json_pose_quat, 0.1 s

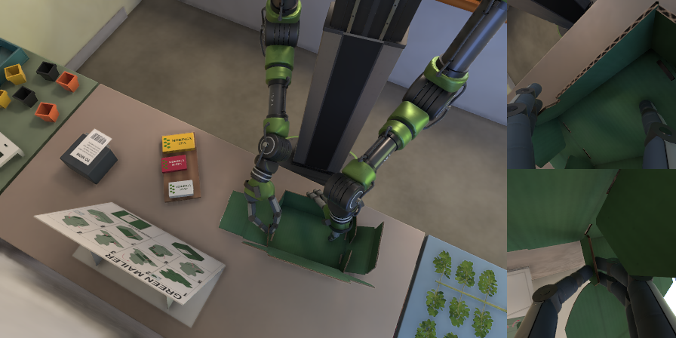R 519 -118 926, 73 46 -51, -38 89 26, 0, tips 0 -6 145, 12 9 146, -12 10 147. L 427 28 906, -28 -25 -93, 70 61 -38, 126, tips 0 75 146, 12 -74 147, -12 -74 147. Base. Camera 820 -75 1936, -42 -13 -90, -30 95 1
{"right": {"position": [0.519, -0.118, 0.926], "rotation": [0.448, -0.111, 0.862, 0.210], "gripper": 0.000, "thumb": [0.000, -0.006, 0.145], "index": [0.012, 0.009, 0.146], "middle": [-0.012, 0.010, 0.147]}, "left": {"position": [0.427, 0.028, 0.906], "rotation": [0.079, -0.405, -0.894, 0.175], "gripper": 0.126, "thumb": [0.000, 0.075, 0.146], "index": [0.012, -0.074, 0.147], "middle": [-0.012, -0.074, 0.147]}, "base": [0.000, 0.000, 0.000]}

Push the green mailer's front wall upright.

{"right": {"position": [0.513, -0.120, 0.920], "rotation": [0.449, -0.107, 0.862, 0.208], "thumb": [0.000, 0.005, 0.141], "index": [0.012, 0.002, 0.143], "middle": [-0.012, -0.003, 0.143]}, "left": {"position": [0.433, 0.022, 0.905], "rotation": [0.074, -0.344, -0.916, 0.191], "thumb": [0.000, 0.076, 0.145], "middle": [-0.012, -0.073, 0.147]}}
